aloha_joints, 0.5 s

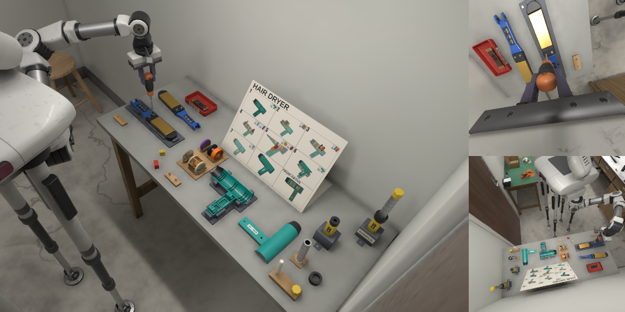R joints -55 114 72 106 61 99 58, 671 -33 217, 0 0 -100, -91 42 0, 31. Torso joints 508. Base. Camera -140 -793 1021, 60 27 -75, 48 -87 7
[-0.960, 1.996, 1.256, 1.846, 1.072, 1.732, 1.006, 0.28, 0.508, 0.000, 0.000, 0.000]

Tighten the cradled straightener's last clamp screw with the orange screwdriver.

[-0.961, 2.017, 1.272, 1.836, 1.057, 1.717, -0.169, 0.19, 0.507, 0.000, 0.000, 0.000]
